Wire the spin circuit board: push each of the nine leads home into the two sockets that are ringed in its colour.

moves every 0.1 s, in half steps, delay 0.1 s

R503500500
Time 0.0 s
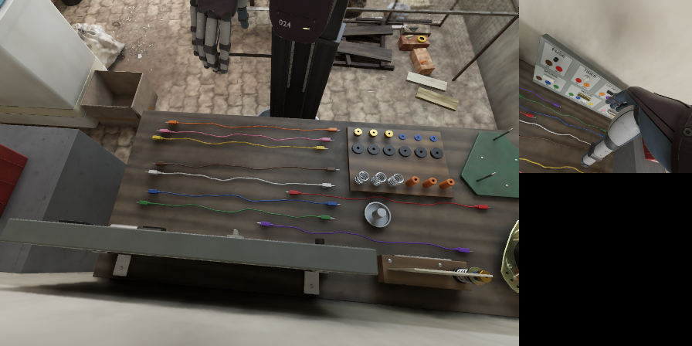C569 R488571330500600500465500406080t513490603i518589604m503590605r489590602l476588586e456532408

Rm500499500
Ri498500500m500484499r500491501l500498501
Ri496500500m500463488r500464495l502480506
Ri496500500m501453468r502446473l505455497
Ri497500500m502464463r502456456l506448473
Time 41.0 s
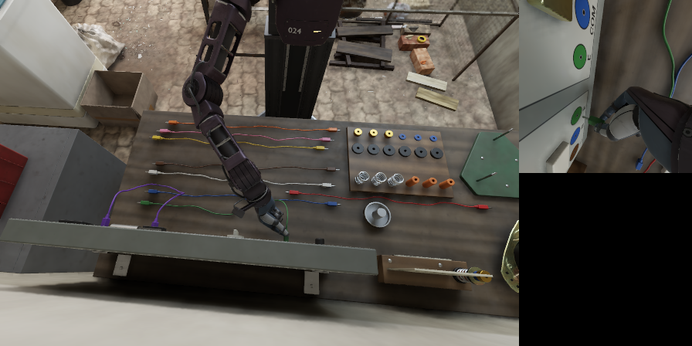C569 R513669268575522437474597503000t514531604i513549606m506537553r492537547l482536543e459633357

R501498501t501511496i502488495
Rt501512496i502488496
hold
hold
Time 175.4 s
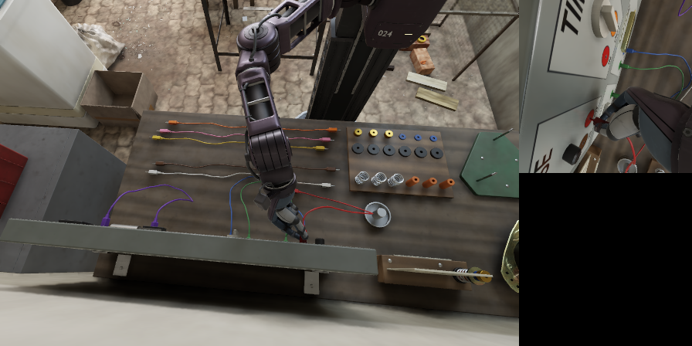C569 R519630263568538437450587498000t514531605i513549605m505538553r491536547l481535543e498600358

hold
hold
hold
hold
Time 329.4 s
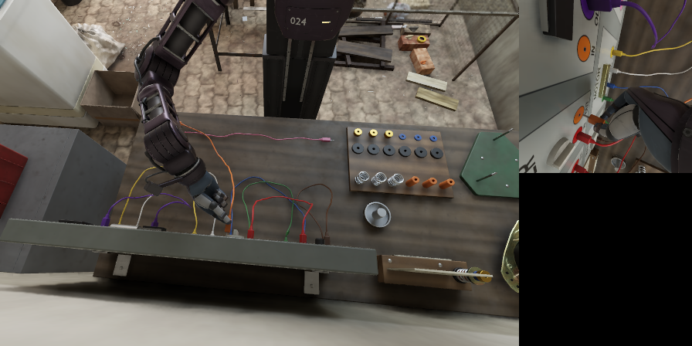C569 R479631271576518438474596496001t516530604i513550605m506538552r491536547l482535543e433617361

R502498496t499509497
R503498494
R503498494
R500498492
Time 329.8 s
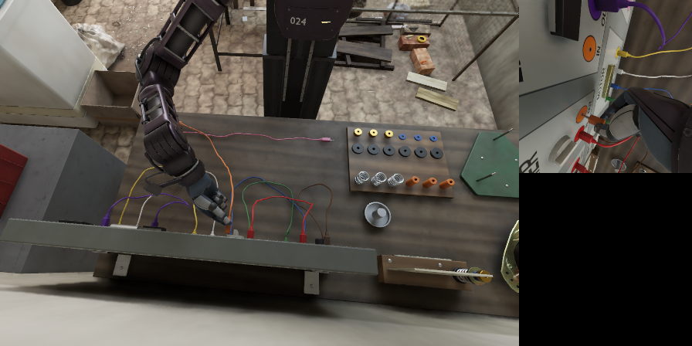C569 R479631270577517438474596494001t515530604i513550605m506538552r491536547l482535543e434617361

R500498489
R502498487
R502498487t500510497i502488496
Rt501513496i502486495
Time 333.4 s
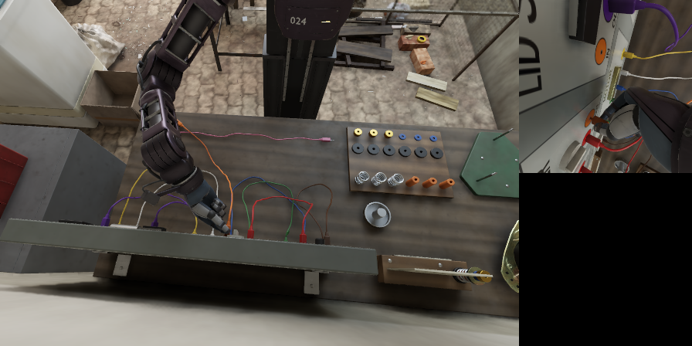C569 R479631266577517438474596494000t515531604i513549605m506538552r491536547l482535543e436617358

hold
hold
hold
hold
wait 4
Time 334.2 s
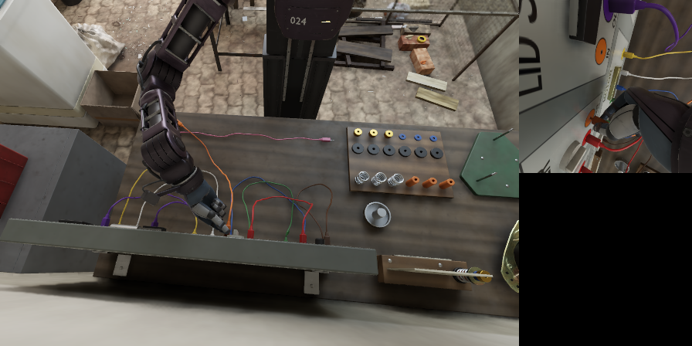C569 R479631266577517438474596494000t516531605i513549605m506538552r491536547l482535543e436617358

R501500501t501515494i503485494
R501500504501500501500t500503499i500497499
R502500509503500500500t500498500i500502500
R504500513506502500500t500496500i499504500
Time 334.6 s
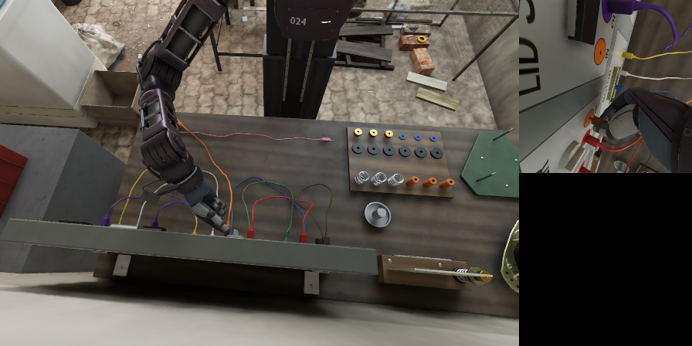C569 R479631266577517438474596495002t516529605i513550605m506538552r491536547l482535543e435617358

R506502524510504499500
R507502531510506499500
R505502523507504499500t499498500i500499500m500500501r500499501l500500501
Rt498499500i500499500m500497503l500500502
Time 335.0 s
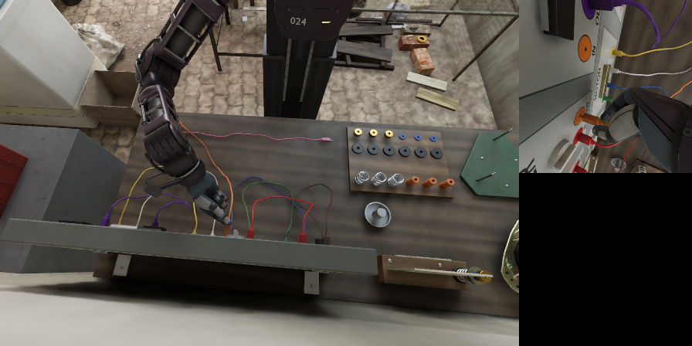C569 R479631271575521437474597502006t516526605i513553605m506538552r491536547l482535543e434617361

Rm500498506r500498505l500499503
Rt498500500i500501500m499499507r500499503l501498505
Rt498505500i500496500m499501507r500499507l501498505
Rl501499504
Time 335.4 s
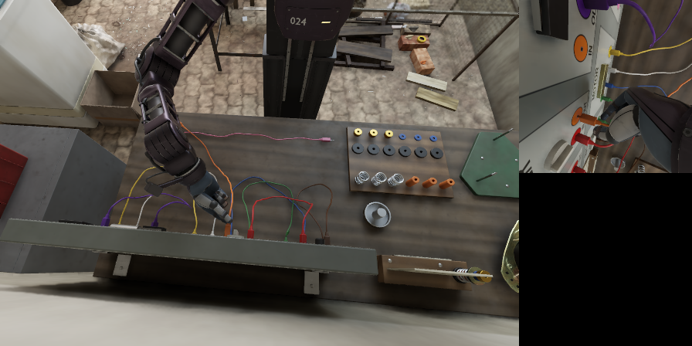C569 R479632271575521437475597502005t513527605i513552605m505536560r491534552l482533548e434617361

R501496501t499505500i500495500
Rt500505500i501495500
Rt500505500i501495500
Rt500505500
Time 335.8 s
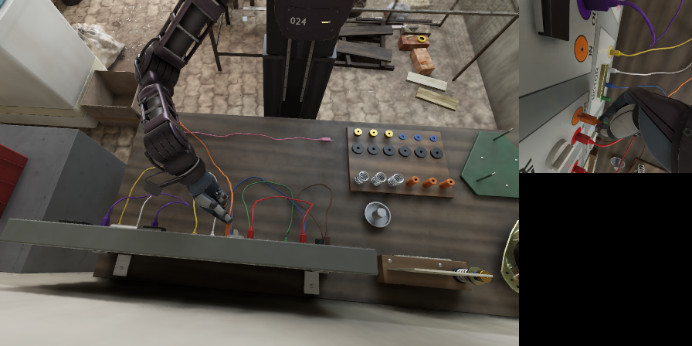C569 R479631271575521437475597502000t512532605i514548606m505537562r491534555l482533550e434617361

Rt501505498i501495498
R503500500t501510496i501489496m500500498r500500498l500500498
Rt501510496m500500497
Rt501510497r500500497l501500498
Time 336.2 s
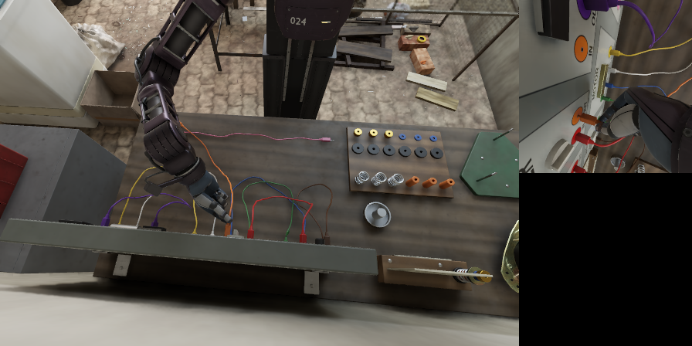C569 R479631271575521437475597502000t512533605i513546606m505537560r491534554l482533549e434617361

Rm500500497l501500498
Rr500500498
R503498497m500500497r500500498l500500498
R503498494
R503498489i502489497m500500498r500500498l500500498
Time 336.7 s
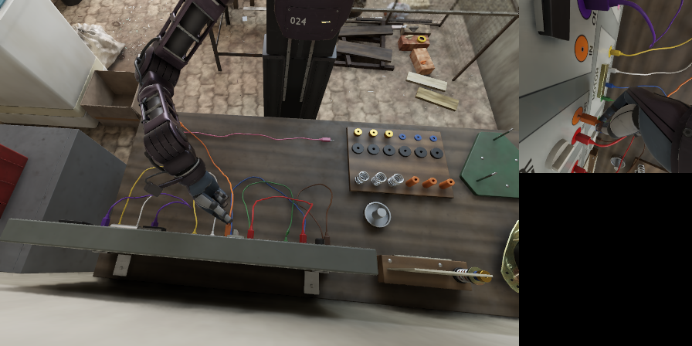C569 R479631271575521437475597502000t512533605i513547606m505537557r492534551l482533546e434617360

R502498482m500500498r500501498l500501498
R501496477
R501496480
R499498482
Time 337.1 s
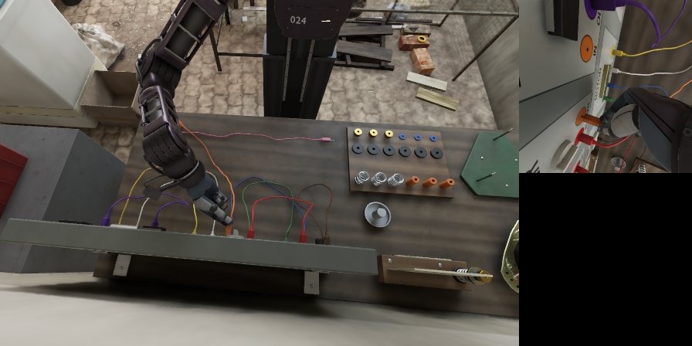C569 R479631269575521437474597502000t509534604i513548607m505537555r492535549l482534544e435616358

R502500482r500501499l500501499
R505500482
R507498480
R507496480
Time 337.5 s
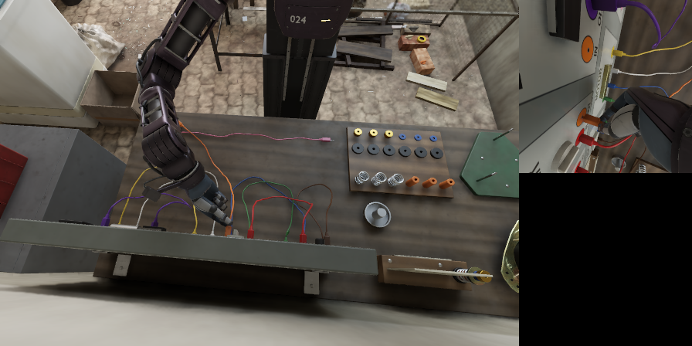C569 R479631269575522438474597503000t509534604i513548607m505537555r492535548l482535544e436616358

hold
R504496480
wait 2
R505494482t505512496i503483494m500501499
R504492483t505513496i503482494r500501499
R502494482
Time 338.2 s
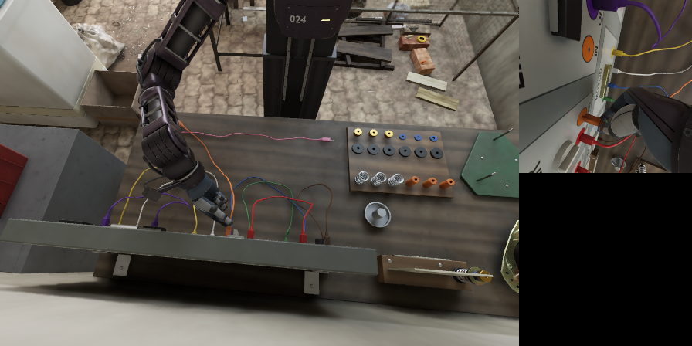C569 R479631269575522438474597503000t509535604i513549607m505538554r492536548l482535543e436616357

R501494480i503482493m500500499
Rt504514495i503482493l500500499
R506496486t504515495
R506498486
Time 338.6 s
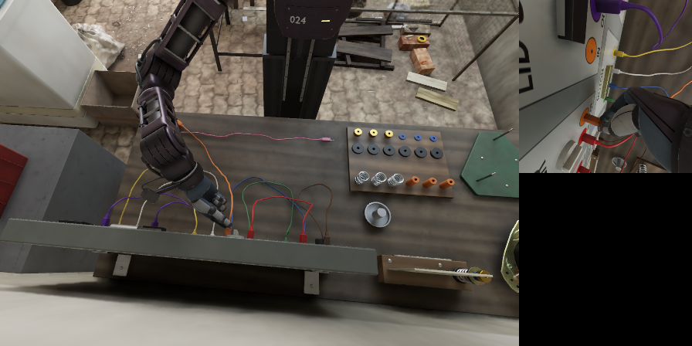C569 R479630269575522438474597503000t510535605i515548607m505538553r492536547l482535543e436616357

hold
hold
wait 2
R503500489
R502502496
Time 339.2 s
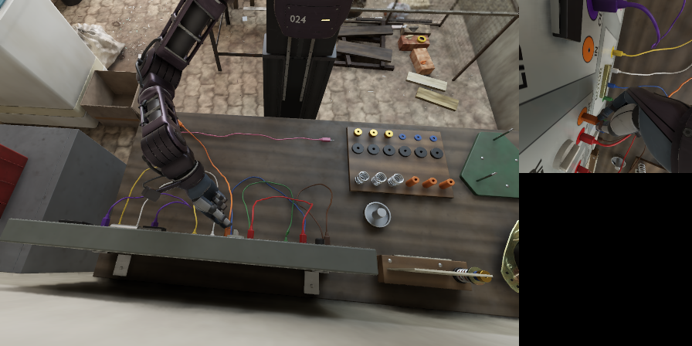C569 R479630269575522438474597503000t513534605i518547607m505538553r492536547l481535543e435616358

R503504500
R503502503
Rt500510496i497489496m500499502r500499501l500500501
R501498501t499499498i495500498m500500505r500499503l501499503
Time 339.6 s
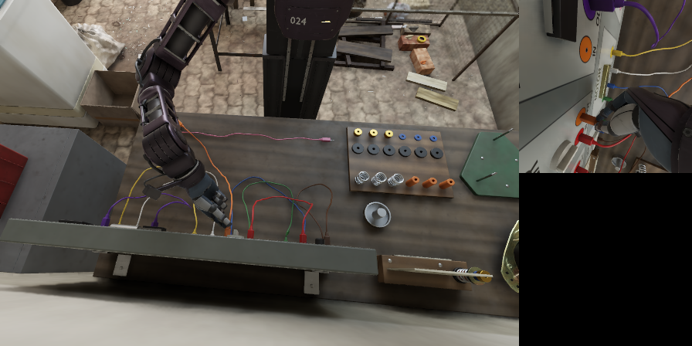C569 R479631270575521437475597502000t514533606i519545606m505538553r492536547l481535543e435617359

R494496508t499491499i495509499m500498507r500497505l501498506
R485494519t499490499i496511499m500499507r500498506l500499504
R469488540i497511500m500500505
R459486562i499505500m500500502r500501503l500500501
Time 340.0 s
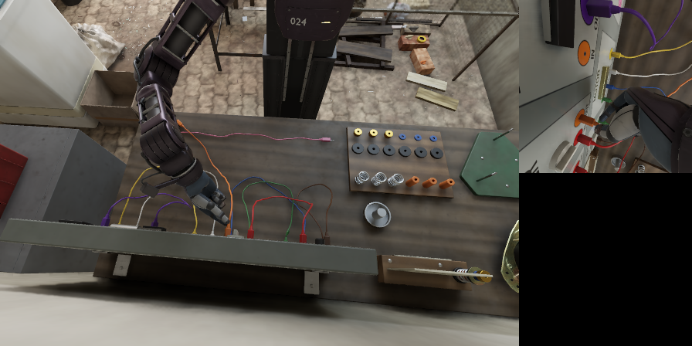C569 R476630272575521437474597502006t513525604i514553605m505536561r492534553l482533548e431615364

R470488579t500499500m500500501r500500502l501500503
R489494589
R504498578l500500501
R509498563
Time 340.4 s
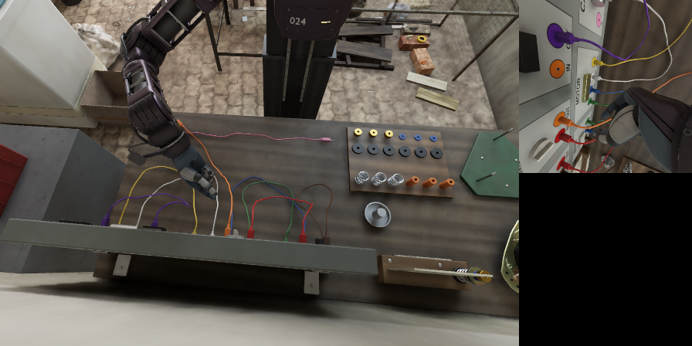C569 R471628289574521437474597502010t513523604i513556605m505536562r492534556l482533550e422610380

R507498543
R505500526e486478523
R504500510
R504500504
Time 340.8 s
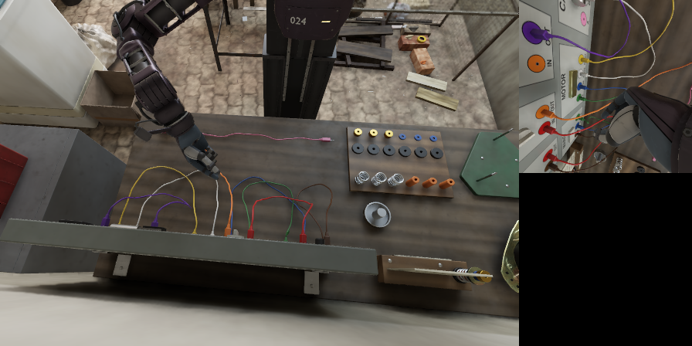C569 R472628298575521437474597502010t513523604i513556605m505536562r492534556l482533550e419607386

R503500500
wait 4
R501500499
hold
hold
hold
R503496500
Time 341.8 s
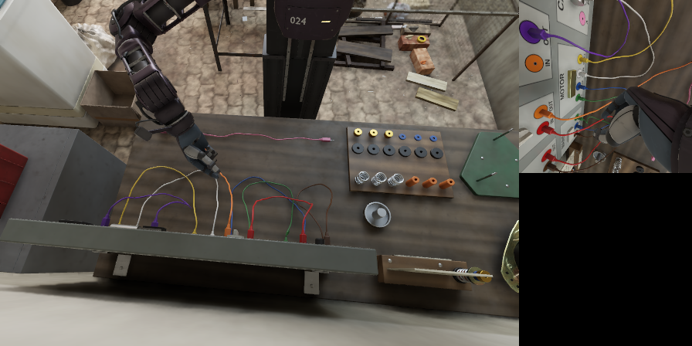C569 R472628297575521437475597502010t513523604i513556605m505536562r492534556l482533550e419607385

R503484500e499484501
R503468500e499468501
R503454500e499458501
R503448500e497454500
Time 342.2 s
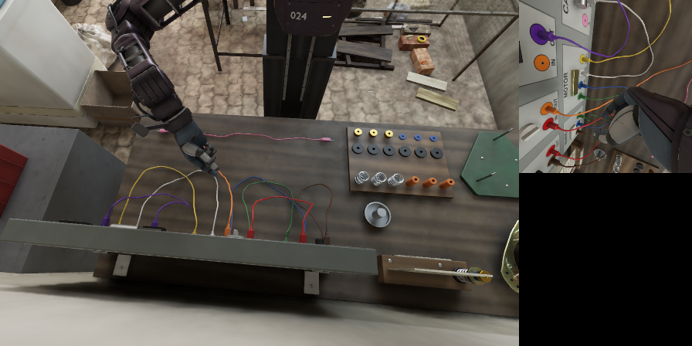C569 R472622298575521437475597502010t513523604i513556605m505536562r492534556l482533550e419601385

R503452500e499456501
R501458501e500458503
R500460500e500458503
R503460500e499458501
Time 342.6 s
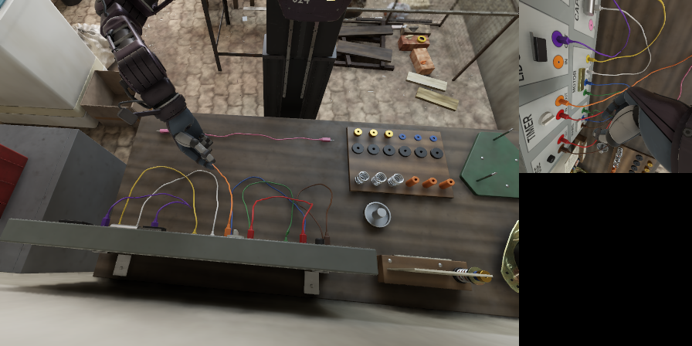C569 R471612298575521437474597502010t513523604i513556605m505536562r492534556l482533550e419592385

R503460500e500458500
R503460500e500458503
R503468500e501460504
R503484500e501476504
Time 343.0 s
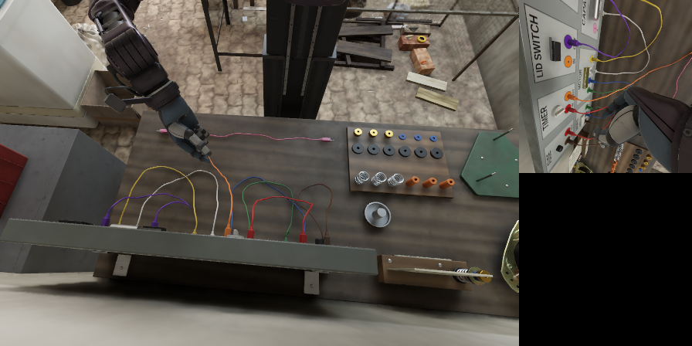C569 R471604298575521437474597502010t513523604i513556605m505536562r492534556l482533550e419583385

hold
hold
hold
hold
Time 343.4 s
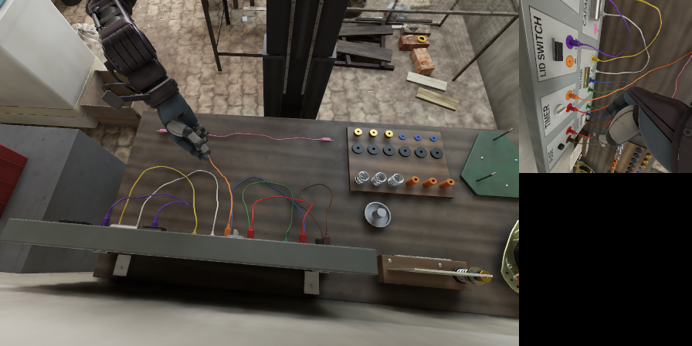C569 R471604298575521437475597502010t513523604i513556605m505536562r492534556l482533550e419582386

R497506508496498504500
R489518521490494509500
R477534537481490520500
R465546551472486528500
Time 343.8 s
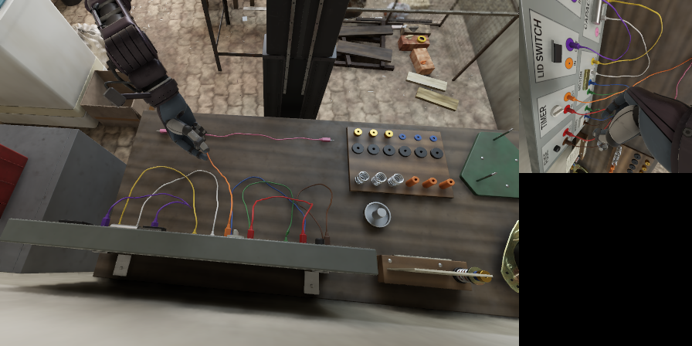C569 R468608302576522438467594493010t513523604i513556605m505536562r492534556l482533550e417579392

R463550558470482535500
R468550557470482541500
R474548551473484544500
R474544548475488547500
